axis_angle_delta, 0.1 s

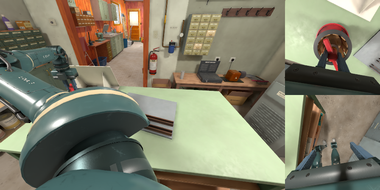R 380 -172 1078, 0 0 -100, 0 -100 0, 110. L -65 753 1056, 0 1 -100, 92 -40 0, 29. Base. Head 63 35. Camera 70 77 1388, 37 72 -58, 89 -46 0

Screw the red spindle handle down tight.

right position: 0.0 0.1 0.0; rotation: -0.99 -0.14 0.08 0.1
left position: -0.1 0.0 -0.2; rotation: 0.00 -0.08 -1.00 1.2; gripper: 1.4
base: 0.0 0.0 0.0
